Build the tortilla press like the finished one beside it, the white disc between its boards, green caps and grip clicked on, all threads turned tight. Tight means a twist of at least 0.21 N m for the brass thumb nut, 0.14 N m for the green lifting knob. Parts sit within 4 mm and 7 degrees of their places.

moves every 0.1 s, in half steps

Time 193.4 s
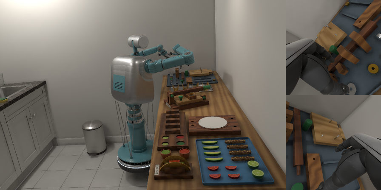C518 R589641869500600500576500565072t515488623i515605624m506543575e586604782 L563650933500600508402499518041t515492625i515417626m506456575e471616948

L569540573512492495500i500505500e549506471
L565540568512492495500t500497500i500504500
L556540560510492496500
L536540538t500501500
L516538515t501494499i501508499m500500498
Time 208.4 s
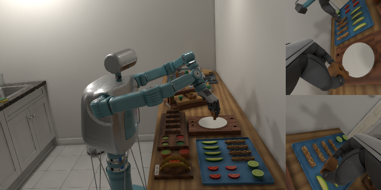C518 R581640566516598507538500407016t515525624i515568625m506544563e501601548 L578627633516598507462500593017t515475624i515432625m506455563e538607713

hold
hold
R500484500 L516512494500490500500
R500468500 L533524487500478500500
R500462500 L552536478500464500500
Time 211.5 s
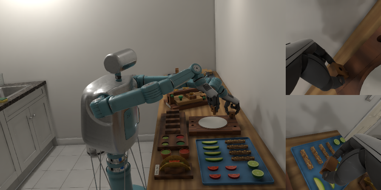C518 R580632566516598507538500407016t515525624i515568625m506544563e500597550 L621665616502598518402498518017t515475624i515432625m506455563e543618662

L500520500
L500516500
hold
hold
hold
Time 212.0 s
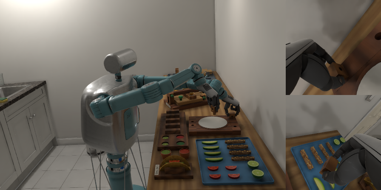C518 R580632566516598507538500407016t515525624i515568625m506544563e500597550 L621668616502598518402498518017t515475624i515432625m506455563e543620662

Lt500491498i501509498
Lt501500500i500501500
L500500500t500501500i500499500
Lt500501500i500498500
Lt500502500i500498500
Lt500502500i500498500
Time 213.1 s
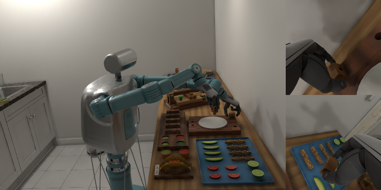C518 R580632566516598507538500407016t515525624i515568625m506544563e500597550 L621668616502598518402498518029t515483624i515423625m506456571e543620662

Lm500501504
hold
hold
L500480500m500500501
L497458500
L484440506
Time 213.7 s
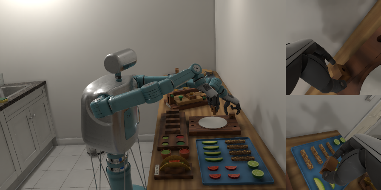C518 R581632566516598507538500407016t515525624i515568625m506544563e500597550 L621664616502598518402499518028t515483624i515423625m506457574e543618662

L467434513
L446450521e513472576
L432474522e509482583
L438494523e506494564
L456500517e502498541
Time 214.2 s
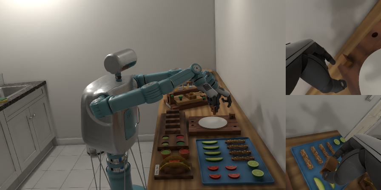C518 R580632566516598507538500407016t515525624i515568625m506544563e500597550 L607654620503598518402499518029t515483624i515423625m506457574e545612680

L477502510
L491502502
hold
hold
R500498500 L500498500
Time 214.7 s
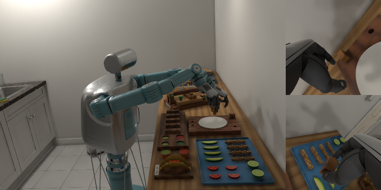C518 R580632566516598507538500407016t515525624i515568625m506544563e500597550 L604654622502598518402499518029t515483624i515423625m506457574e545612682

R498486501e495484504 L500488500e498512494
R497470500e489464509 L499468498e494516490
R496454501499500498500e486450515 L497454500e488510484
R497448500e487448519 L498450501e486498481
R500452500e489452521 L500454500e484490482
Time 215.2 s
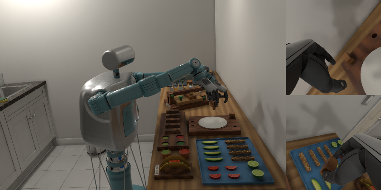C518 R580623566517598506538500407016t515525624i515568625m506544563e498588553 L604645621502598518402498518029t515483624i515423625m506457574e543614679

R500464500e492462518 L501464502e485488483
R503468500e492464518 L501468502e485488483
R503470500e493464519 L502470499e483488480
R502476499e493468517 L502478499e482490479
R502492499501500502500e496482511 Le484504479
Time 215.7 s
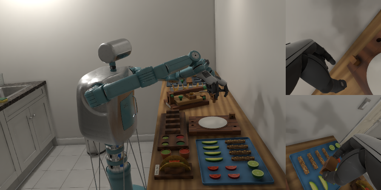C518 R580614566517598507538500407016t515525624i515568625m506544563e496578558 L604636622502598518402498518029t515483624i515423625m506457574e539610674

L502502499
R503504500
hold
hold
B500501501
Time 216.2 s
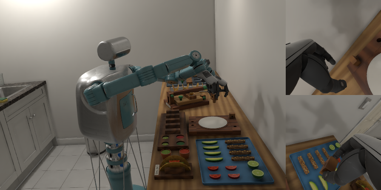C518 R581615566516598507538501407016t515525624i515568625m506544563e496577559 L604636621502598518402498518029t515483624i515423625m506457574e538612673

B500505509
B500514523
B500523539
B499531552
B499537561
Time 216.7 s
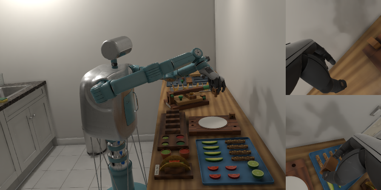C518 R590615592515598509548501412016t515525624i515568625m506544563e506577575 L608636650500598518400498507029t515483624i515423625m506457574e536611693

B498540566
B498540567
B498537564
B499532557
B499526545
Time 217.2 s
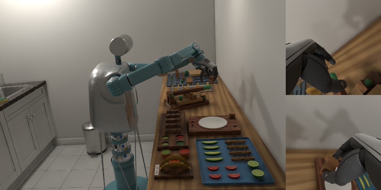C518 R600614654512599512568500426016t515525624i515568625m506544563e523577617 L603636714495598517402498482029t515483624i515423625m506457574e523612738

B500518530
B500509515
hold
hold
hold
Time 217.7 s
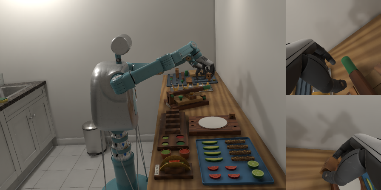C518 R600614667512598513572500430016t515525624i515568625m506544563e525577627 L599636728494598517403498477029t515483624i515423625m506457574e518612748

hold
L500500503
hold
hold
hold
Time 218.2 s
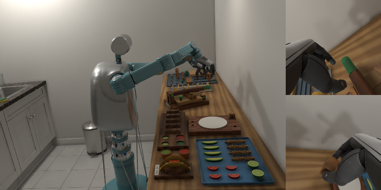C518 R600614668512598513572501431016t515525624i515568625m506544563e525577627 L599636728494598517403498477029t515483624i515423625m506457574e518611748

R504510480500496500500
R508522458500492500500
R513534436500486500500
R515540420500484500500
R516546412500482500500
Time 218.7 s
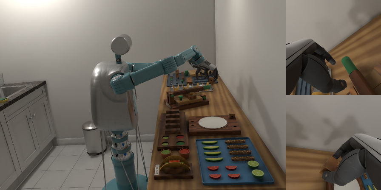C518 R602621656511598514578500437016t515525624i515568625m506544563e528579610 L599636728494598517403498477029t515483624i515423625m506457574e518611748

R517548410501480502500
R519548409501480502500
R519546409500482500500
R517548408500482500500
R519548409500480500500
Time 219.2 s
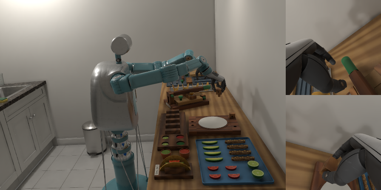C518 R607634631508598516588501452016t515525624i515568625m506544563e526586587 L599636728494598517403498477029t515483624i515423625m506457574e518611748

R519548409500480500500
R519548409502482499500
R516548409502482499500
R516548409500480500500
R519546409500480500500
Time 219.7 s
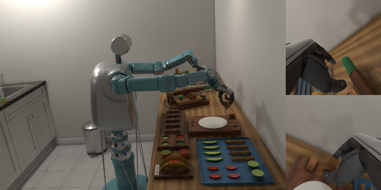C518 R611647607505598517595501469016t515525624i515568625m506544563e521594572 L599636728494598517403499477029t515483624i515423625m506457574e518611748

R520546411500482500500
R517548416499482498500
R513548427499484498500
R509544455
R504538483500496500500
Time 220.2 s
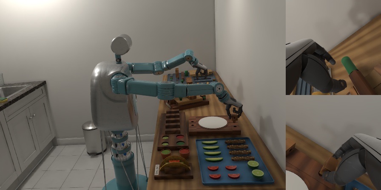C518 R615659587503598518598501482016t515525624i515568625m506544563e519603569 L599636728494598517403499476029t515483624i515423625m506457574e518611748

R502522499
hold
R500500500
hold
hold
R504502502497502500500
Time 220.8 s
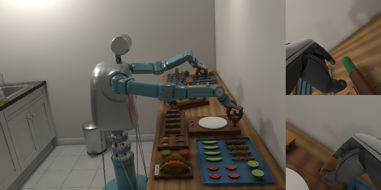C518 R615662587502598517599501483016t515525624i515568625m506544563e519604569 L599636728494598517403498476029t515483624i515423625m506457574e518611748

R505504503
hold
R500502500
R499504498
R500510500
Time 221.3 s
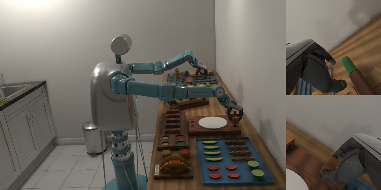C518 R616663587503599516598500482016t515525624i515568625m506544563e520605570 L599636728494598517403499476029t515483624i515423625m506457574e518611748

R500512500
R500512500
hold
hold
hold
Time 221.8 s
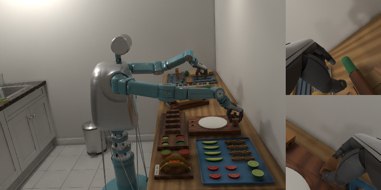C518 R616665587503599516598500482016t515525624i515568625m506544563e520606571 L599636728494598517403498476029t515483624i515423625m506457574e518611748

R500512500
R500522500
R500518500
hold
hold
R500500500498500501500t501513497i502486497
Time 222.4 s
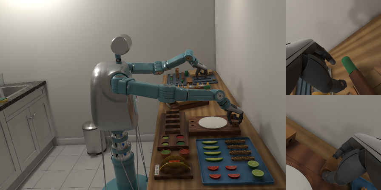C518 R616668587503599516598500482016t515525624i515568625m506544563e520607572 L599636728494598517403499476029t515483624i515423625m506457574e518611748

Rt500505499i500495499
Rt500499500i500501500
Rt500499500i500501500
R500500500t500498500i500502500
Rt500498500i500502500
Rt500494500i500505500m500500502
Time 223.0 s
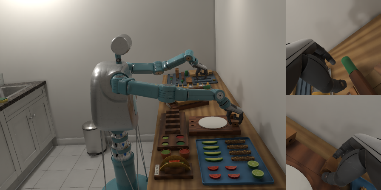C518 R616668587502599516598501482021t515522624i515572625m506544563e520607572 L599636728494598517403498476029t515483624i515423625m506457574e518611748

Rt500494500i500506500m500499506
Rm500498507
Rm500499507
Rm500500506
hold
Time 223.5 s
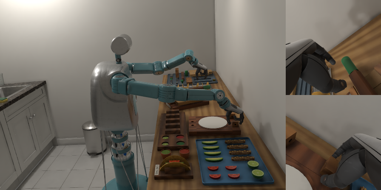C518 R616668587502599516598501482028t514517624i515577625m506543573e520607572 L599636728494598517403498476029t515483624i515423625m506457574e518611748

hold
hold
R500482500
R500464500
R500448500
R500446500
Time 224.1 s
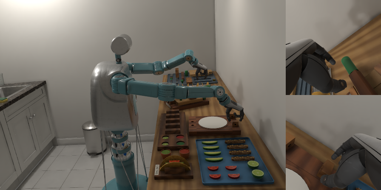C518 R616662587502599516598501482029t514517624i515577625m506543574e520604571 L599636728494598517403498476029t515483624i515423625m506457574e518611748

R500452500
R500464500
R500480500
hold
hold
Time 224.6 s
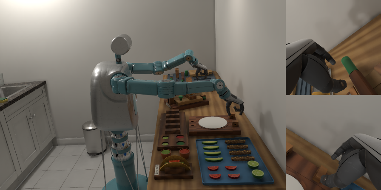C518 R616654587502599516598501482029t514517624i515577625m506543574e520600570 L599636728494598517403498476029t515483624i515423625m506457574e518611748

hold
R500494500 L500496500
R500482500e497486503 L500482500e496494490
R500466500502500499500e495474507 L499466498e494482481
R498452501e495466510 L497452500e493468477
R497450500e496466511 L497450500e493464480
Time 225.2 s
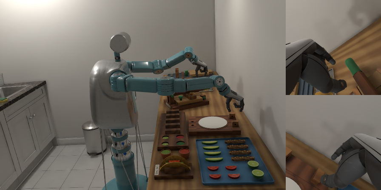C518 R616647588503599516598500482029t514517624i515577625m506543574e519596571 L599629728494598517403499477029t515483624i515423625m506457574e517607745

R500460500e498468513 L500460500e493466483
R500468500e499470514 L501468502e492468485
R500464500e498468515 L501464502e492464485
R500462500e498466515 L500460500e492460485
R500462500e499466517 L499464498e494462487
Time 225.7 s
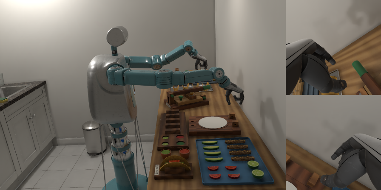C518 R616636588503599516598500482029t514517624i515577625m506543574e518587574 L599618728494598517403498476029t515483624i515423625m506457574e516597741

R502466499e499464517 L502466499e492462488
R500466500e499464517 L503464500e492462485
R501466502e500466518 L502466499e493462483
R500474500e501470523 L500476500e492468485
Re502484514 Le494484487
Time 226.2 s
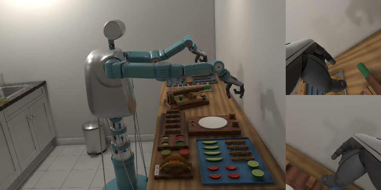C518 R616627588502599517598501482029t514517624i515577625m506543574e518578579 L599610728494598517403498477029t515483624i515423625m506457574e514587737

hold
R503504500
hold
R500496500500500500500
hold
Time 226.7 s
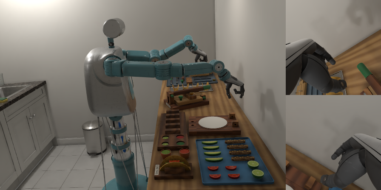C518 R616628588502599516598501482029t514517624i515577625m506543574e519577580 L599610728494598517403498476029t515483624i515423625m506457574e514587736

R500500500 B500502499
B500507498
B500514496
B500520494
B500526492
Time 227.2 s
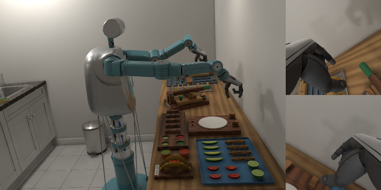C518 R615628591503599516598501481029t514517624i515577625m506543574e517577585 L600610732494598518403498478029t515483624i515423625m506457574e514587740

B500531491
B500537489
B500542487
B500546486
B500550485
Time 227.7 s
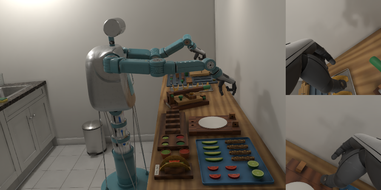C518 R610628604503599516597501477029t514517624i515577625m506543574e512577602 L601610746495598518402498482029t515483624i515423625m506457574e516587758

B501554484
B501558483
B501561482
B500564481
B500567480
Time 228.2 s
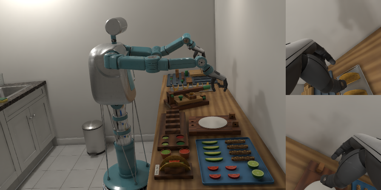C518 R603628625504599516595501470029t514517624i515577625m506543574e506577630 L604610767496598518401498489029t515483624i515423625m506457574e520587785

B501569479
B501570478
B501571478
B501572479
B501572479
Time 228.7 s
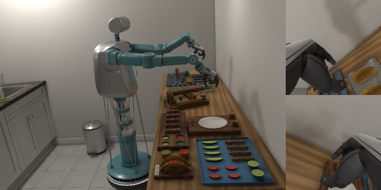C518 R597628650506599515593501462029t514517624i515577625m506543574e501577663 L610610792498598518400498497029t515483624i515423625m506457574e528587817

B501571479
R500500500 B501570479
B501569479
B501567480
B501564481
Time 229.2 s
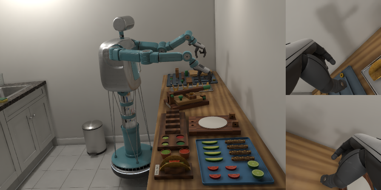C518 R594627676507599515589501455029t514517624i515577625m506543574e498577697 L618610816499598518400498505029t515483624i515423625m506457574e538587847

B500561481
B500558482
B501555483
B501551485
B500547486
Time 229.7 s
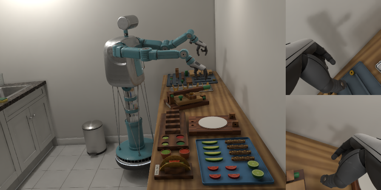C518 R593627697508599514586501449029t514517624i515577625m506543574e499577724 L626610835501598518401498512029t515483624i515423625m506457574e549587872

B500542488
B500537489
B500531490
B500526492
B500520494
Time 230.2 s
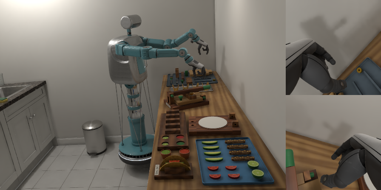C518 R593627710508599514584501445029t514517624i515577625m506543574e500577741 L632610847501598518401498516029t515483624i515423625m506457574e556587887

B500514496
B500509498
L500500497
hold
hold
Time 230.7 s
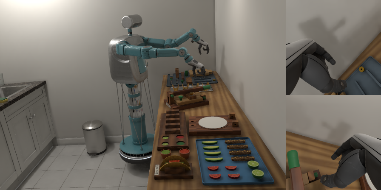C518 R593627713509599514583501445029t514517624i515577625m506543574e500577745 L633610849502598518401498517029t515483624i515423625m506457574e557587890

hold
hold
hold
Lt500501500i500498500m500500501
Lt500508501i502490501m499499513
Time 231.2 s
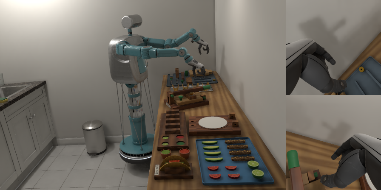C518 R593627713509599514583501445029t514517624i515577625m506543574e500577745 L633610849502598518401498517029t515483624i515423625m506457574e557587890

Lt500518501i505480501m499483537
Lt500525499i506479500m499459547
Lt500522498i504482498m500447537
Li505489498m501459517
Lm501472503
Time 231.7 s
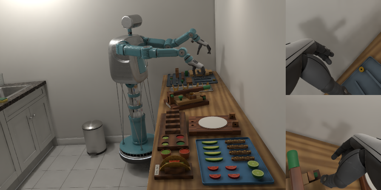C518 R593628713509599514583501445029t514517624i515577625m506543574e500577745 L633610849502598518401498517094t515511623i521396625m505408626e557587890

Lm501485499
hold
hold
hold
L490516506t500490501i500506500m500506500
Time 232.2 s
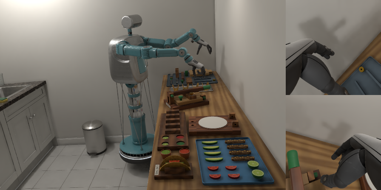C518 R593628713509599514583501445029t514517624i515577625m506543574e500577745 L633610849502598518401498517096t515512623i524396625m506394625e557587890

L476536513497500500500t500484501i500511500m500512500
L465556520493498501500t500486501i500512500m500513500
L454570524493498501500t500494500i500504500m500510500
L450578528493498501500t500498500i500504500e475584559
L447580528493498501500e469578562
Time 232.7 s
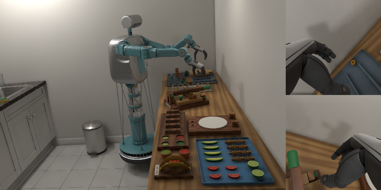C518 R593628713509599514583501445029t514517624i515577625m506543574e500577745 L623625854502599513401499516075t515498624i524407625m506408625e553606901

L446580529491498502500e462574557
L444582528491498502500e457570554
L447582528493498501500
L447582528493498501500
L447580528491498502500
